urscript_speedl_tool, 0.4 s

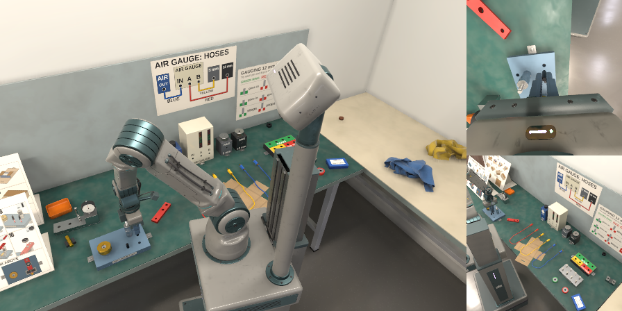R -326 1005 790, 1 100 0, 47 0 -88, 9. Base. Camera 1908, 2 63 77, 100 -3 0

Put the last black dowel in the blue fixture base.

speedl(in_tool([-0.001, 0.000, 0.067, 0.01, -0.02, 0.00]), a=5)
rq_move(255)
set_base([0.000, 0.000, 0.000])
